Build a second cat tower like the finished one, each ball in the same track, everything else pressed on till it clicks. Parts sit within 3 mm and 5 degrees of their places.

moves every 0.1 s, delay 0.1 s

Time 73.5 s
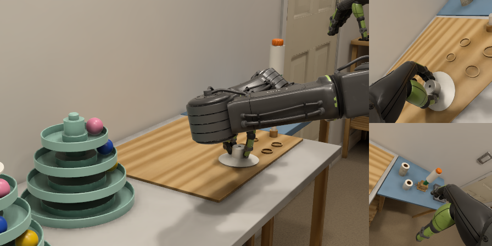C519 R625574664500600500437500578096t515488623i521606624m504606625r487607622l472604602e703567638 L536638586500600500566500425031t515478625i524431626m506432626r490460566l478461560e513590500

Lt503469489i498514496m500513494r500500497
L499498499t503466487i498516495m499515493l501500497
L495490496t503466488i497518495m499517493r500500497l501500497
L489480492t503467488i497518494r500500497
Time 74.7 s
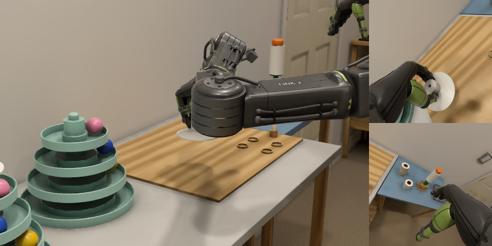C519 R625574664500600500437500578096t515488623i521606624m504606625r487607622l472604602e703567638 L506613568500600500568500426027t515475624i523432625m506433625r491459557l479460553e513577475

L459472474500499500500
L459473473500498500500r500499499l500499499
L458473473
L458473474500498501500
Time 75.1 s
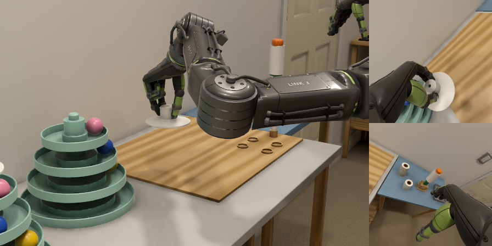C519 R625574664500600500437500578096t515488623i521606624m504606625r487607622l472604602e703567638 L487602557500600500570500428027t515475624i523432625m506433625r490458556l478458551e516574466

L459474474
L459475473500499500500
L458475473501498500500e500492503
L457476474
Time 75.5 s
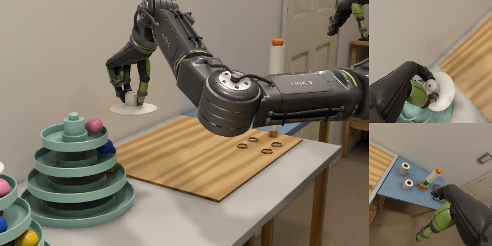C519 R625574664500600500437500578096t515488623i521606624m504606625r487607622l472604602e703567638 L468591545501600500571500430027t515475624i523432625m506433625r490458556l478458551e517572465

L457477473500499501500
L457480473
L460488475500499501500
L466498478
